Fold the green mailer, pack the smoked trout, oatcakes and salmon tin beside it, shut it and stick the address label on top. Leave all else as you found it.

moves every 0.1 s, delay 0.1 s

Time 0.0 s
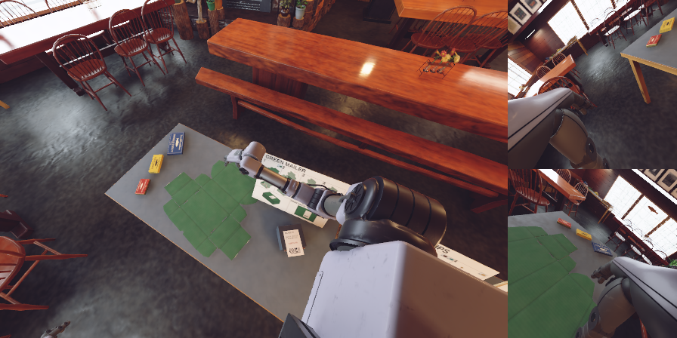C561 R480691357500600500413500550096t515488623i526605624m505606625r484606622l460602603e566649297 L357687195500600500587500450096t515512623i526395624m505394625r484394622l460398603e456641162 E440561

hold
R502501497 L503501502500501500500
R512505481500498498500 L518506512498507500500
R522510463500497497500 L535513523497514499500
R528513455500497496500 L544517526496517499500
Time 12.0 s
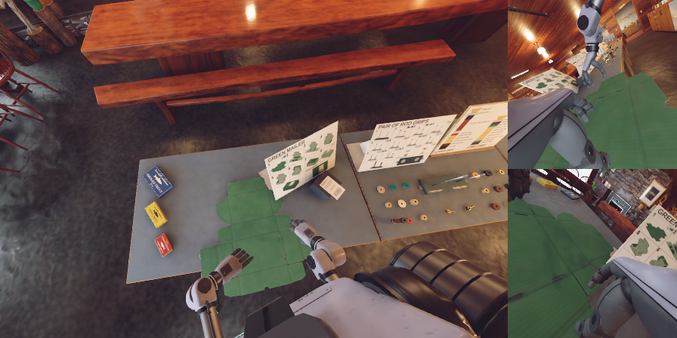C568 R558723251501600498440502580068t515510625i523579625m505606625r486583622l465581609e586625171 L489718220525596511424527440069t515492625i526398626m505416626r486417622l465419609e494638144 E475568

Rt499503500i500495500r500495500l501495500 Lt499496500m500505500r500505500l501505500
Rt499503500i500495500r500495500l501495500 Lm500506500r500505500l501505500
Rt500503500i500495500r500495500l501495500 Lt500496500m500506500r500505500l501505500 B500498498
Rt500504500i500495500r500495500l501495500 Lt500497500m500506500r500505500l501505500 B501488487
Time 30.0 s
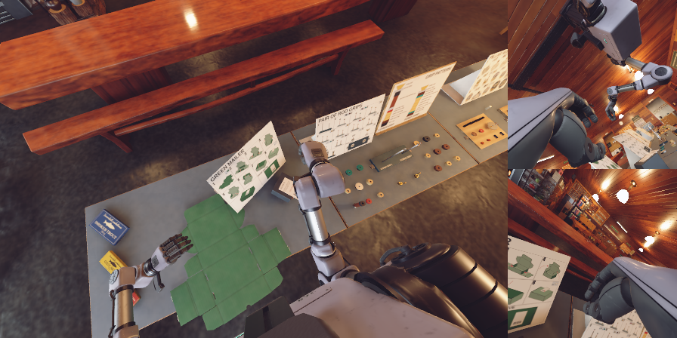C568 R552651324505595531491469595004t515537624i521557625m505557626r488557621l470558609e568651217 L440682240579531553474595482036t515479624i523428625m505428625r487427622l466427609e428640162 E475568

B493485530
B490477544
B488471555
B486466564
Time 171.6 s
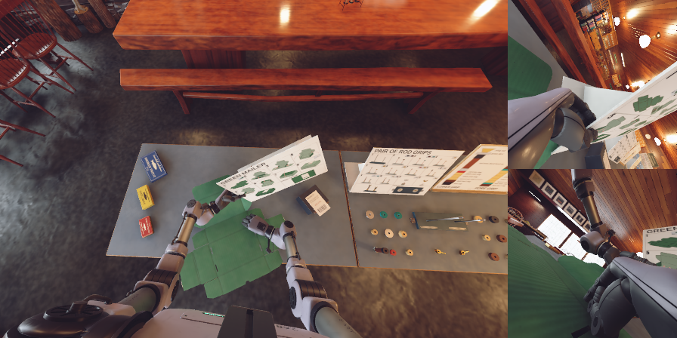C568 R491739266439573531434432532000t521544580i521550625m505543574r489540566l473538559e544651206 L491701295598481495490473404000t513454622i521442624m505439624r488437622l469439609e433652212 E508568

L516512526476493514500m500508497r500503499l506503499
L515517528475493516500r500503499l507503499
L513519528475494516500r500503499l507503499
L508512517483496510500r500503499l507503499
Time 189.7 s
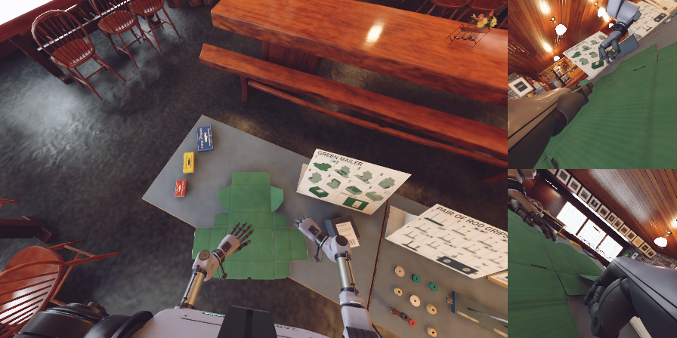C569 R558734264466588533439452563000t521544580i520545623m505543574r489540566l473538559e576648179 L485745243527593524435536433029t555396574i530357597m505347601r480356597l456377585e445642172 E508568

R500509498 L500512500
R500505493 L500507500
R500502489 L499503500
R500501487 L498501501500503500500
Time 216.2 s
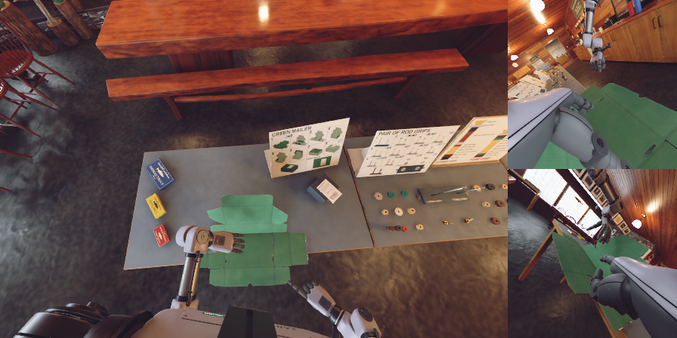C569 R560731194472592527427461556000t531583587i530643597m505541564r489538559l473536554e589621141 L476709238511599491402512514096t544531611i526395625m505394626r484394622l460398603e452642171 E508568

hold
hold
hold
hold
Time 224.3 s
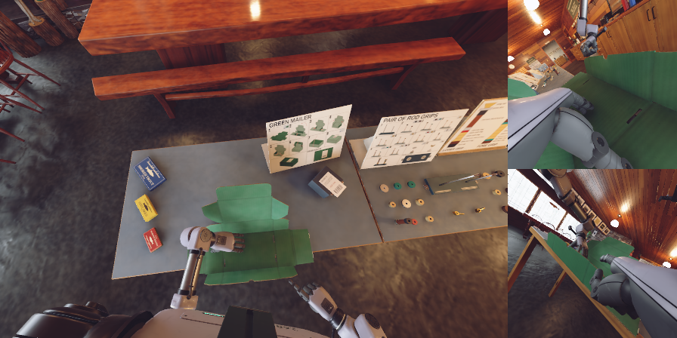C568 R556715198456585530444448565000t531583587i530643597m505541563r489538559l473537555e591614136 L476721238512599492402513513096t545533610i526395625m505392624r484394622l460398603e448644175 E508568

R521499546494505501500 Lt498501500m500502501
R515500550493505499500 Lt499498502m500506504
R509501550492505497500
R504501551491504496500 Lt499496503m500507505
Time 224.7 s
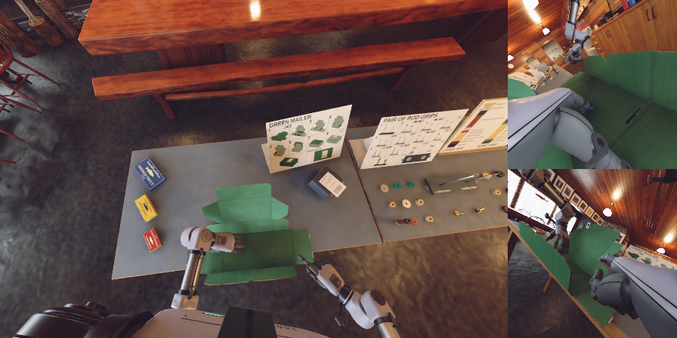C568 R565714219457587525450455574000t531583587i530643597m505541563r489538559l473537555e599617144 L476721238511599492402512513096t544534609i526395625m505391623r484394622l460398603e448644175 E508568

R501499552491505495500 Lt500494504m500507505
R498497552491505494500 Lt500493505
R496496551490505493500 Lt500493505m500509504
R494493550489506491500 Lt500492505m500513503
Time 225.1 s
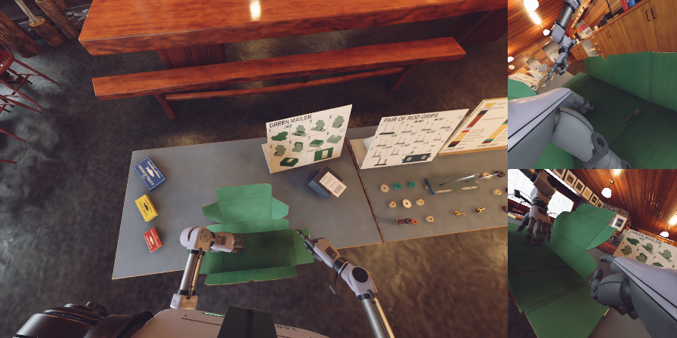C568 R565714241464592514452469582000t531583587i530643597m505541563r489538559l473537555e592628149 L475721238512599492402513513096t545531611i526395625m505390626r484394622l460398603e447644175 E508568

R492490547487506489500 Lt499495503m500517502
R491486540487506488500
R492485533488506488500
R495491517492504492500
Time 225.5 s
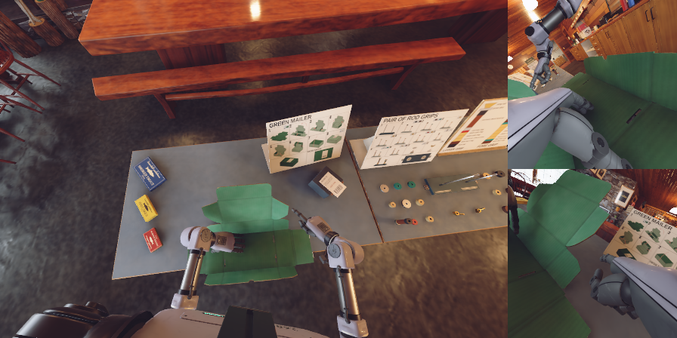C568 R562709260479598500457491590000t531583587i530643597m505541563r489538559l473537555e571643161 L476721238511599492402512513096t546529612i526395625m505391625r484394622l460398603e448644175 E508568

R498497504
hold
hold
hold
hold
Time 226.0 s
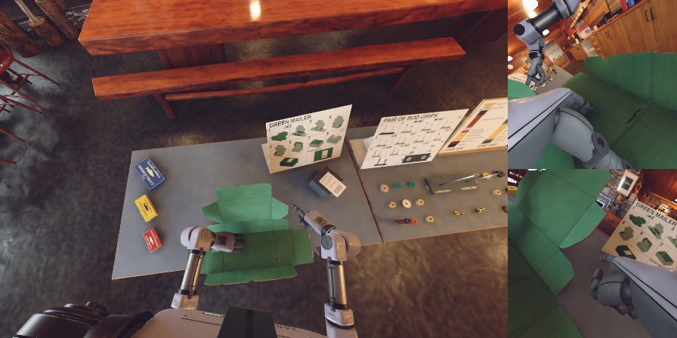C568 R561708263484599495459497591000t531583587i530643597m505541563r489538559l473537555e563647167 L476721238511599492402512513096t546529612i526395625m505392625r484394622l460398603e448644175 E508568

R499501499
R498501499
hold
hold
Rt500500499
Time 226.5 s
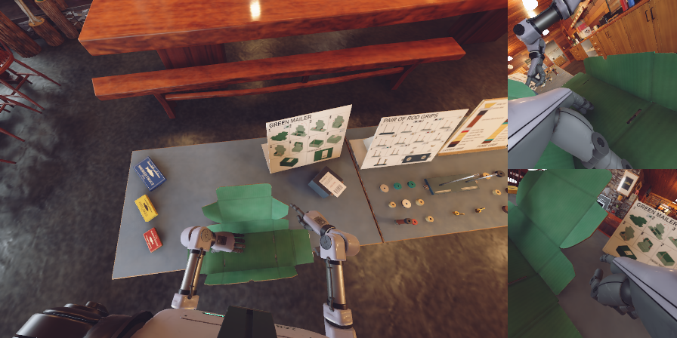C568 R561708263484599495459498591000t531583587i530643597m505541563r489538559l473537555e562647167 L476721238511599492402512513096t546529612i526395625m505392625r484394622l460398603e448644175 E508568

Rt500498502i500498503m500499502
Rt499484520i499489512m500498515r500498506l500499501
Rt494452538i497477521m500513544r501500531l501496517
Rt487421535i496469522m500547557r499525557l499509543
Rt485421518i497478514m500559545r496561556l492544552
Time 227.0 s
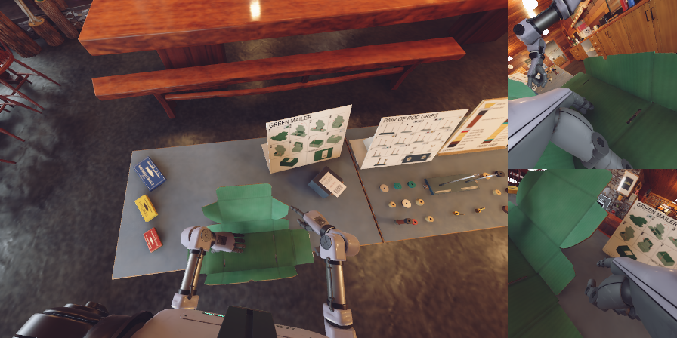C568 R561708263484599495459498591012t529558615i528628612m505542593r490534577l474533564e562647167 L476721238511599492402512513096t546529612i526395625m505392625r484394622l460398603e448644175 E508568

Ri498483509m500549520r495563533l487566532
Rt495474496m500525503l489553509
Rm500514499r498518498l495526496
Rt499496499r499510499l498510496
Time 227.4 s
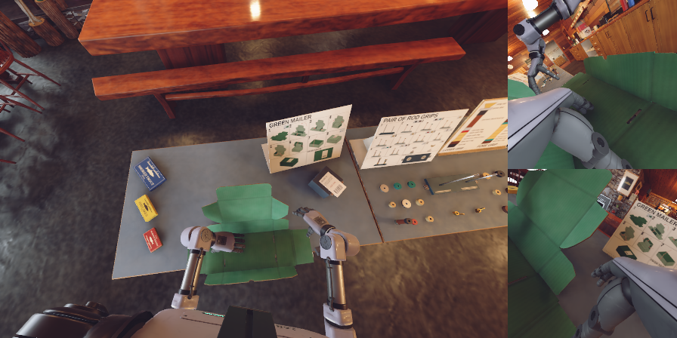C568 R561708263484599495459498591096t516490624i526607624m505599626r485598623l462595607e562647167 L476721238511599492402512513096t546529612i526395625m505392625r484394622l460398603e448644175 E508568

Rl499506497
Rm500502500
hold
hold
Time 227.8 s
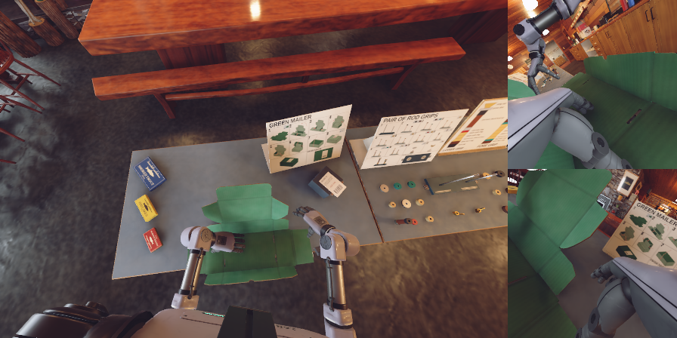C568 R561708263484599495459498591096t515488623i526605624m505606625r484606622l460602603e562647167 L476721238511599492402512513096t546529612i526395625m505392625r484394622l460398603e448644175 E508568

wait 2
R499503499t500507501i499494501m500496500r500498500l500498501
R498505500t500511501i499491501m500493500r501494500l501496502
R498506500t500513501i499489501m500490500r501491500l501493503
R498507500500500501500t500512500i499490500m500489500r501490499l501493503
R498507500t500511500i499489500m500489500r501489500
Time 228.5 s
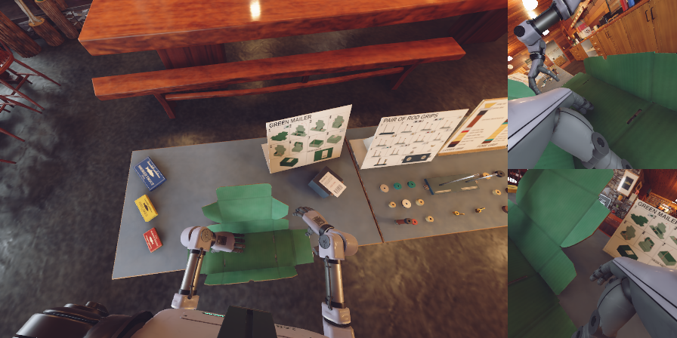C568 R560709263484599495459497591085t515498624i525596626m505600625r484600622l461598605e561647167 L476721238511599492402512513096t546529612i526395625m505392625r484394622l460398603e448644175 E508568

R498506501t500511500i499489500m500489500r501489500l501496502
R498506500i499489500m500489500r501489500l501494503
R498507500t500506500i500496500m500490500r501489500l502492502
R498506500i500496500m500495500r500496500l502491501
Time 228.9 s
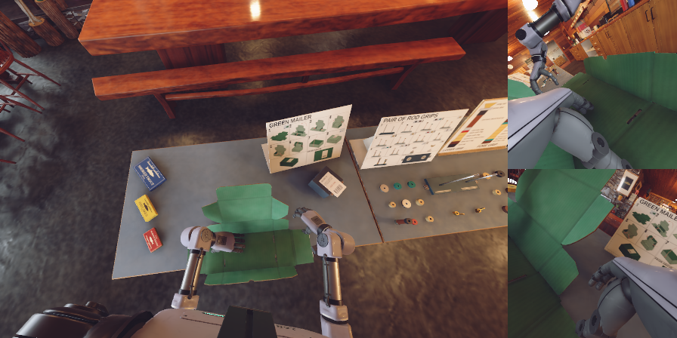C568 R559712263483598495459497591059t515511624i524583626m505586625r486587622l462592608e560647169 L476721238511599492402512513096t546529612i526395625m505392625r484394622l460398603e448644175 E508568

R498506500500500501500t500501500i500499500m500501500r500496500l502492500
R498507500t500507500i500495500m500501500
R497506500t500499500i500499500m500499500r500499500l499503499
R493504499t500503500i500498500m500498500r500499500l500501500
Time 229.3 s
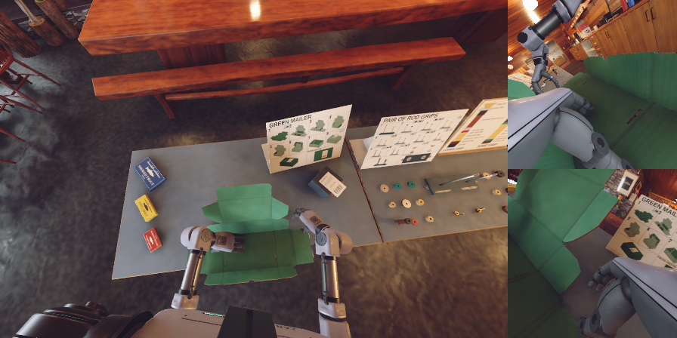C568 R558715264482598495459497591052t515514624i523579626m505583625r486580622l465580609e559648170 L476721238511599492402512513096t546529612i526395625m505392625r484394622l460398603e448644175 E508568

R489503498t500498500i500501500m500497500l500499500
R487503498i500501500
R487503498
R487502498
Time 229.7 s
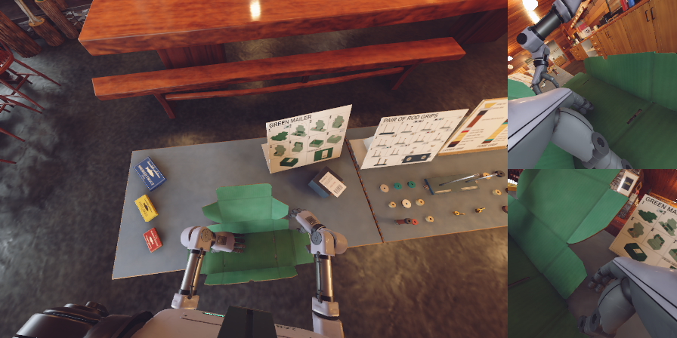C568 R554717264482598495459497591049t515515624i523578626m505580625r486579622l465581609e554648171 L476721238511599492402512513096t546529612i526395625m505392625r484394622l460398603e448644175 E508568

R489501497500500501500
R496496491499498504500
R504491485498496507500
R506489482498496508500
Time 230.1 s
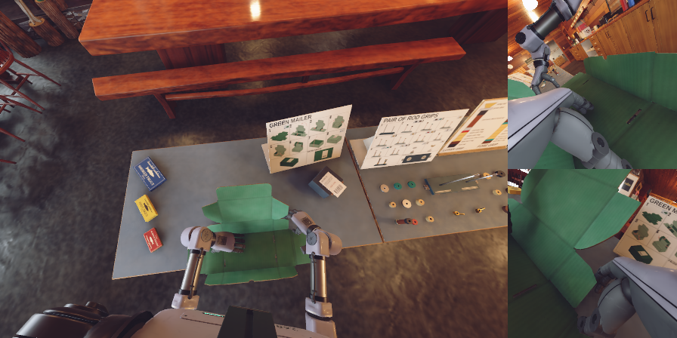C568 R549717262479598495458496590049t515515624i523579626m505579625r486579622l465580609e550648170 L476721238511599492402512513096t546529612i526395625m505391625r484394622l460398603e448644175 E508568

R503489481498496509500
R500490480498496509500
R497490480499496508500
R494491481499496507500
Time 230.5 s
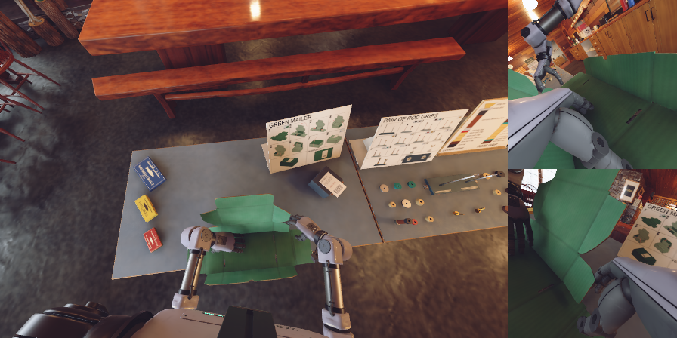C568 R550712254468594490453493588049t515515624i523580626m505579625r486579622l465580609e562645163 L476721238511599492402512514096t546529612i526395625m505392625r484394622l460398603e448644175 E508568

R491492482499495506500
R486492486500494504500
R482493489501494502500
R480494493501494499500
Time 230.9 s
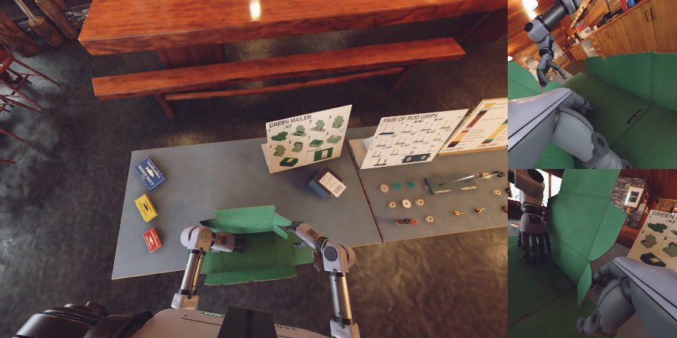C568 R546708247462591487447490584049t515515624i523579626m505579625r486579622l465580609e564643159 L476721238511599492402512514096t546529612i526395625m505392625r484394622l460398603e448644175 E508568

R478495496500495498500
R478498499500498498500
R478500502501500499500i500501499
R479503504503502500500i500502499
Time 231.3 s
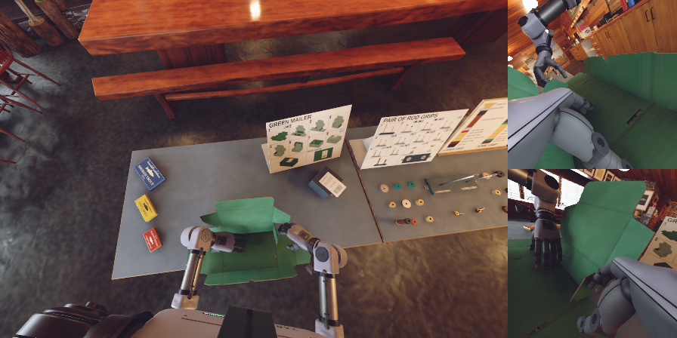C568 R537706245464592486442490581049t515515624i523578626m505579625r486579622l465580609e551643159 L476721238511599492402512513096t546529612i526395625m505392625r484394622l460398603e448644175 E508568

R480506505504505500500
R482509505504507501500
R484510506504507502500i500502501
R491507503503505502500i500501501
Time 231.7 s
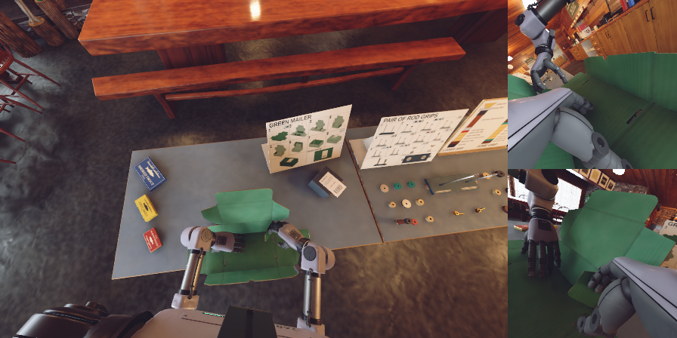C568 R528708248463593493447485584049t515515624i523579625m505579625r486579622l465580609e538642160 L476721238511599492402512513096t546529612i526395625m505392625r484394622l460398603e448644175 E508568

R498501500501501501500
R509495495498496498500
R519490492495492497500
R526490491494492498500
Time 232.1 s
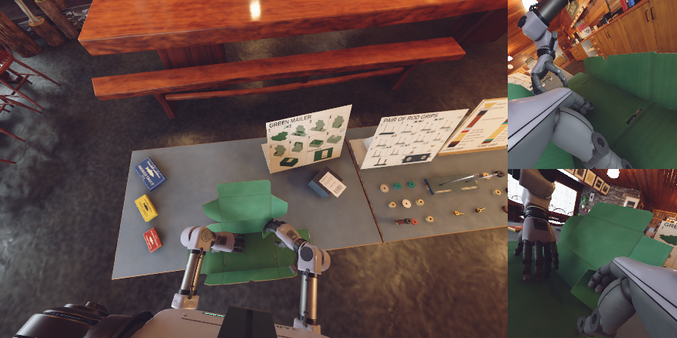C568 R527709249462592495449484584049t515515624i523580625m505579625r486579622l465580609e537642160 L476721238511599492402512513096t546529612i526395625m505392625r484394622l460398603e448644175 E508568

R528495492495494500500
R530500496497499502500i500499500
R529503500499504503500
R519503500
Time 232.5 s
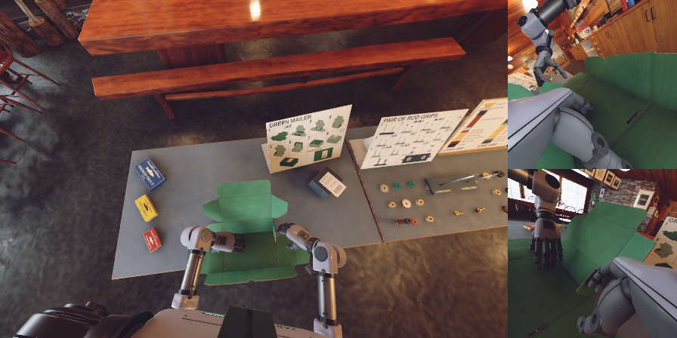C568 R539706245464592486442490581050t515515624i523580625m505579625r486579622l465580609e555643159 L476721238511599492402512513096t546529612i526395625m505392625r484394622l460398603e448644175 E508568

R506502499500501501500
R500501499
hold
hold
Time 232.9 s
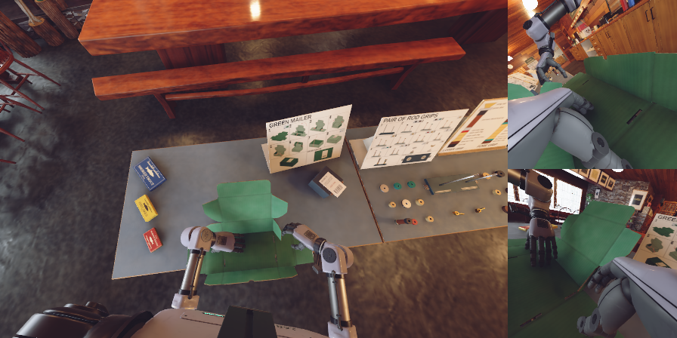C568 R544707246461591487445489583049t515515624i523579625m505579625r486579622l465580609e563642158 L476721238511599492402512513096t546529612i526395625m505392625r484394622l460398603e448644175 E508568

R513504483504498499500t500498500i500502500m500502500r500502500l500501500
R527508466508496498500t500494500i500505500m500506500r500505500l499504500
R534510457510494496500t500491500i501508500m500509500r499508500l498508500 Lt497506497m500503500
R531510458510494496500t500489500i501510500m500511500r499510500 Lm500504500
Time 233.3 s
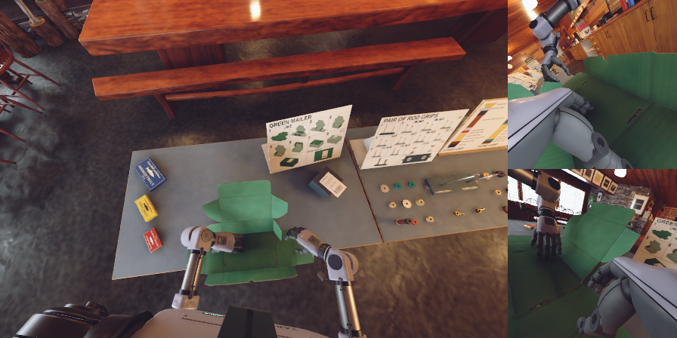C568 R549708239463592491442485580053t515513624i524581626m505581625r486581622l465582609e573637152 L476721238511599492402512513096t546529613i526395625m505392625r484394622l460398603e448644175 E508568

R528510457508495495500t500489500i501511500m500511500r499511500l499506499 Lt497505497m500505500
R525509456507495494500t500489500i501511500m500511500r499511500l498508497 Lt497505496m500507501
R521510455505495493500t500491500i501509500m500508500r499509500l498508497 Lt497505496m500508503
R518510453503495492500 Lt498502498m500509504
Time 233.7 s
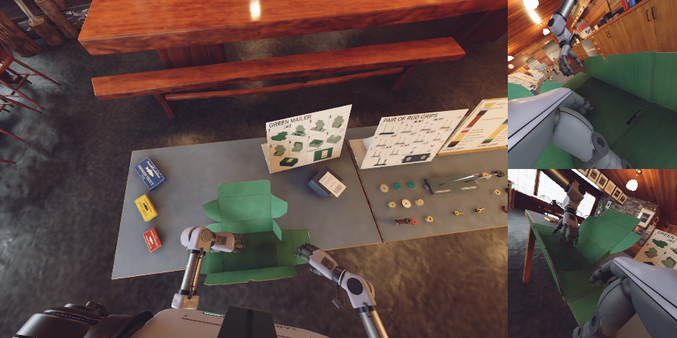C568 R562713221471596501434479572079t515500624i525594626m505594625r485594622l463591608e591621142 L476721237512599492402513513096t545534609i526395625m505392623r484394622l460398603e448644175 E508568

R511510454500495490500
R504509458498496490500 Lt500496504m500503502
R495508468498497492500 Lm500504502
R488506480498498495500 Lt500496504m500506503
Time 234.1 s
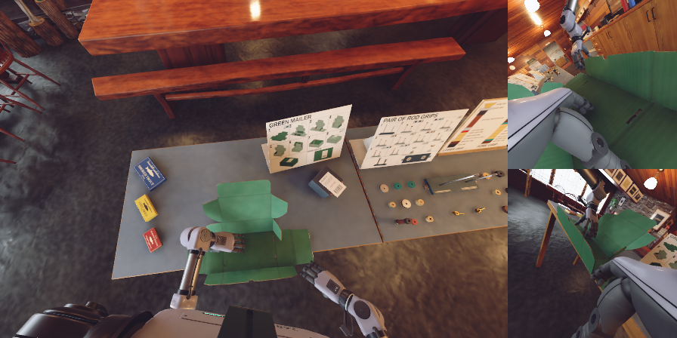C568 R568717202484599501427488567090t515494624i525600626m505599625r485599622l461597606e594611135 L476721238513599492402514513096t543536607i526395625m505391625r484394622l460398603e447644175 E508568

R481504490 Lt501494504m500509503
R479503496499500499500 Lt501492505m500513504
R487498506499501499500 Lm500515503
R498492514 Lm500517502
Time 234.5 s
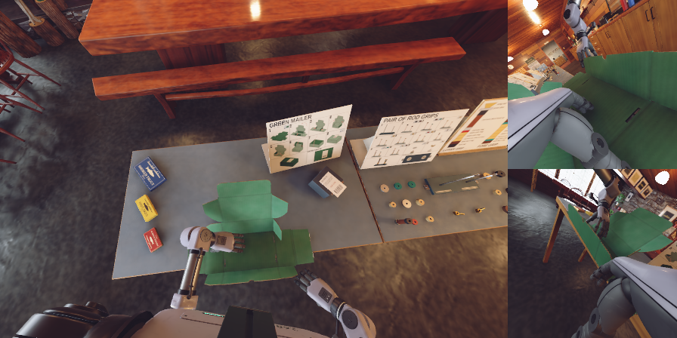C568 R561719196489599499425493566090t515494624i525600626m505599625r485599622l461597606e582612130 L475721238511599492402512513096t545532611i526395625m505390625r484394622l460398603e448644175 E508568

R502489517499501499500 Lt499496502m500518502
R500490518500502499500
R496491519m500501500
R495492519500501500500 Lt498503499m500502501
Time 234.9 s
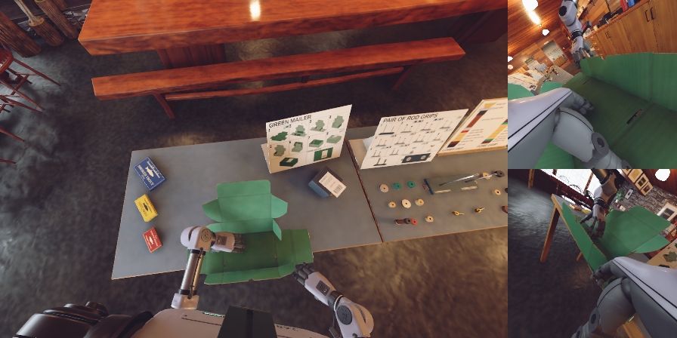C568 R560716202490599498426494567090t515494624i525600626m505599625r485599622l461597606e579614130 L476721238511599492402512514096t546530612i526395625m505392625r484394622l460398603e448644175 E508568

R492493518 Lt498502500m500505501
R489494516500501501500 Lt498501500m500506502
R487494515500501502500m500502500 Lt498503499m500508503
R485495512500501502500 Lt497505496m500510504
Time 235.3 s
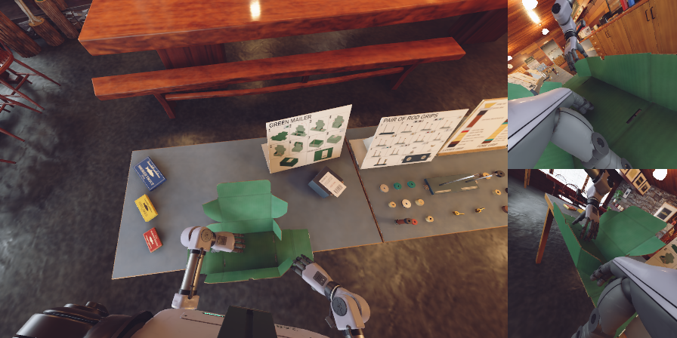C568 R557712211490599498427494569090t515494624i525600626m505599625r485599622l461597606e573619132 L476721238511599492402512513096t546529612i526395625m505391624r484394622l460398603e449644175 E508568

R482496509499502502500 Lm500511504
R480497505498503502500
R480498502498501502500 Lt499499501m500502500
R479498500497500502500 Lt500500501m500503500
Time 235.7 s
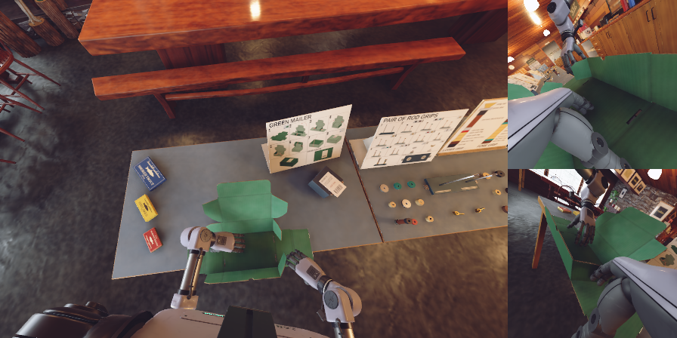C568 R549710216487599497430493571090t515494624i525599626m505600625r485599622l461597606e562624133 L476721238512599492402513513096t543534609i526395625m505392625r484394622l460398603e447644175 E508568

R479498498495497502500m500499500 Lm500505500
R479498496494495502500 Lt500498502m500507501
R481500493494495502500i500501499 Lt500496503m500510503
R482502490494495501500 Lt500495503m500511504
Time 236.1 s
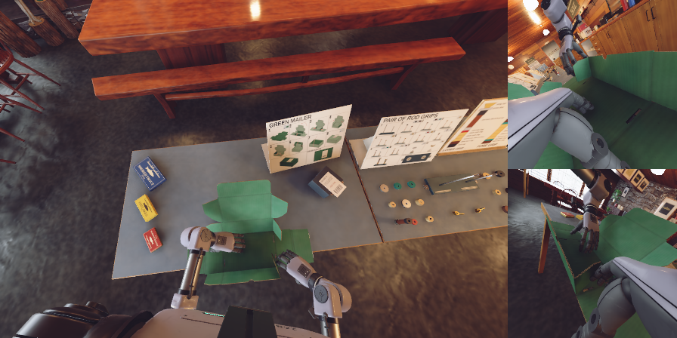C568 R540709215484598490428495569090t515494624i525598626m505600625r485599622l461597606e548626136 L476721238512599492402513513096t544534609i526395625m505391623r484394622l460398603e448644175 E508568

R484504487494496501500i500502499
R486505486495498501500
R493504490497499501500
R500501497
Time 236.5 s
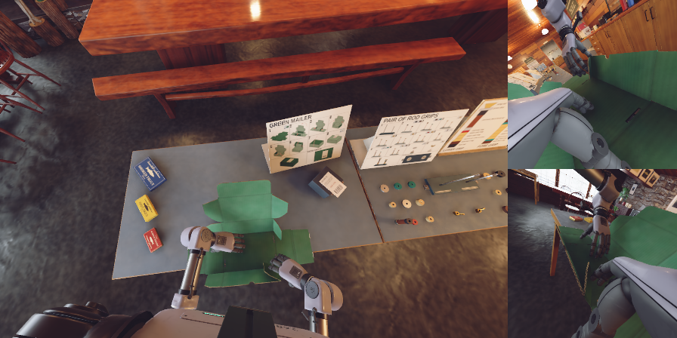C568 R532711210483597482424499565090t515494624i525599625m505599625r485599622l461597606e538627138 L475721238511599492402512514096t545530612i526395625m505390624r484394622l460398603e448644175 E508568

R510497507503501499500 Lt498503498m500505501
R518494514506503498500 Lt498502499m500508501
R525496513508505498500 Lm500511502
R528500510508507498500 Lt499501499m500512503
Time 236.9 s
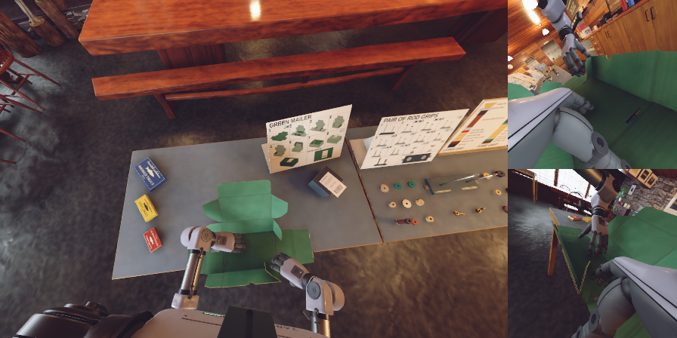C568 R536710213484598485425497566090t515494624i525600625m505599625r485599622l461597606e542627138 L476721238511599492402512513096t544532610i526395625m505391624r484394622l460398603e448644175 E508568

R529502503507505498500i500499501 Lt499500501m500513503
R527503500506502498500 Lt499497502m500511504
R518502499
R506501499501500499500 Lt499500501m500501501
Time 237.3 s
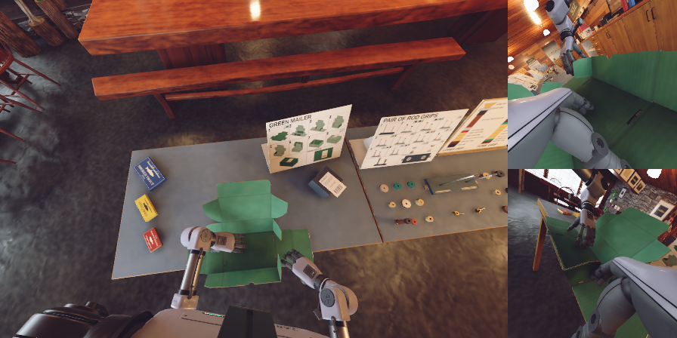C568 R548710216486599497430492571090t515494624i525600626m505599625r485599622l461597606e561624134 L476721238512599492402513513096t544533610i526395625m505393624r484394622l460398603e448644175 E508568

Lt499499501m500501501
Lt499498502m500503501
Lt499499501m500507502
Lm500509502
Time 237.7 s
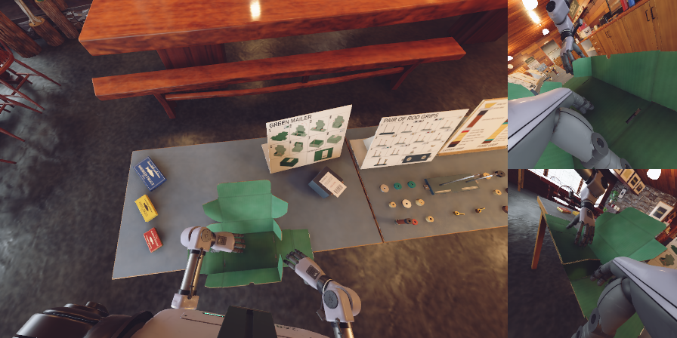C568 R549710216487599498430492571090t515494624i525599626m505599625r485599622l461597606e563623133 L476721238511599492402512513096t544532611i526395625m505391624r484394622l460398603e448644175 E508568

Lt499497502m500512503
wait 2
L498507497
L497507496 B501498497
L493507494500499502500 B502495494
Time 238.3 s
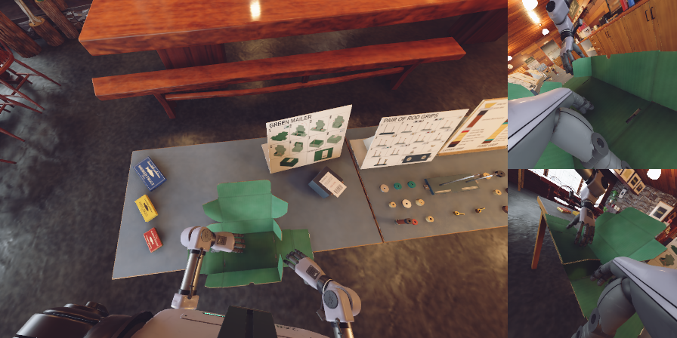C568 R549710216487599498430492571090t515494624i525599626m505599625r485599622l461597606e563623133 L475721238511599492402512513096t545531612i526395625m505390625r484394622l460398603e448644175 E508568

L490507493500498502500 B502493491
L487507493499497502500 B503491488
L484507491499497502500 B504489486
L483507491500497502500 B504488484
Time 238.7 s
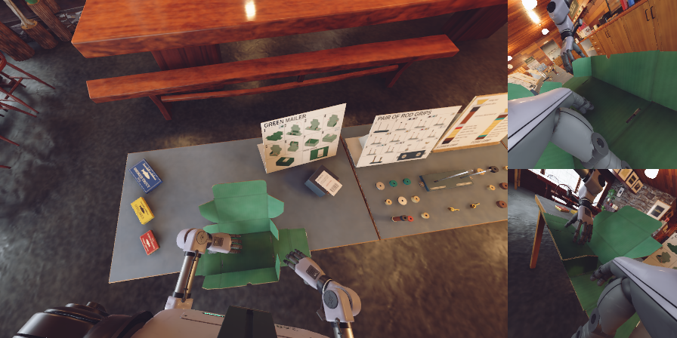C568 R549710216487599498430492571090t515494624i525599626m505599625r485599622l461597606e563623133 L471721236511599492401512511096t544530612i526395625m505390625r484394622l460398603e443643174 E508568

L482507490500496502500 B504487482
R501500499 L480507489499496502500 B504486481
L479507489499496502500 B505486481
L480507489499496502500 B505486481
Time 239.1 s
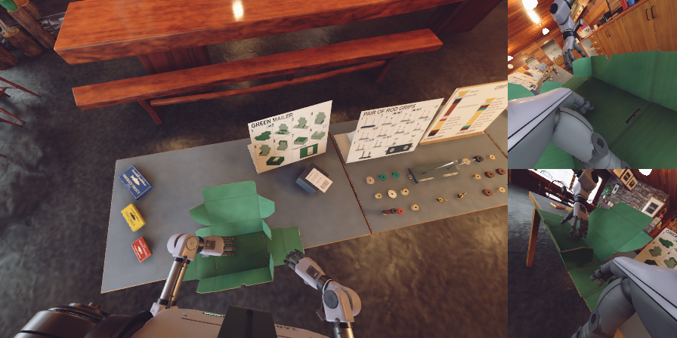C568 R549710216487599498430492571090t515494624i525599626m505599625r485599622l461597606e563623133 L463721234511599493401512505096t544530612i526395625m505391625r484394622l460398603e432640170 E508568

L480507489499497502500 B505486481
L482507489500497502500 B504487483
L483507489500497502500 B504488484
L486507490499497502500 B503490486
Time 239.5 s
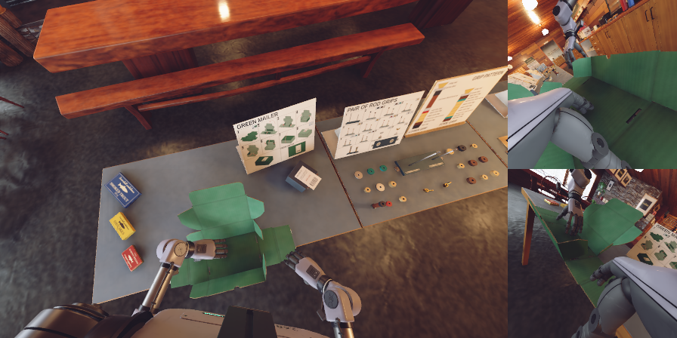C568 R550710216487599498430492571090t515494624i525599626m505599625r485599622l461597606e564623133 L455721230512599494401512500096t545530612i526395625m505391625r484394622l460398603e420635167 E508568

L489507491499497502500 B503492488
L491507493 B502493491
L494507494499499502500 B502495494
hold
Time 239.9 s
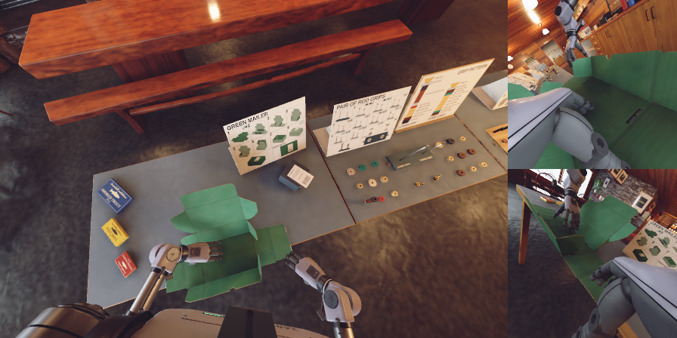C568 R550710216487599498430492571090t515494624i525599626m505599625r485599622l461597606e564623133 L450721228512599494401512496096t545530612i526395625m505391625r484394622l460398603e413631166 E508568

L499507497
hold
hold
R504501496498503507500t500497500i500503500m500503500r500503500l499503499 L501500499500500500500
